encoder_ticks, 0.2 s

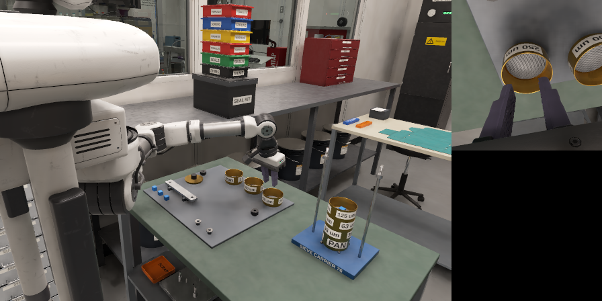R joints -48 85 84 94 104 85 140, 842 11 946, 26 -2 -97, 8 100 0, 28. Torso joints 670. Base. Camera 8 -515 1440, 69 62 -37, 68 -73 4
1501,3018,3002,3112,3232,3015,3637,28,670,0,0,2048

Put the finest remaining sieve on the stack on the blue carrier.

1506,3009,3012,3102,3242,3003,3640,68,670,0,0,2048
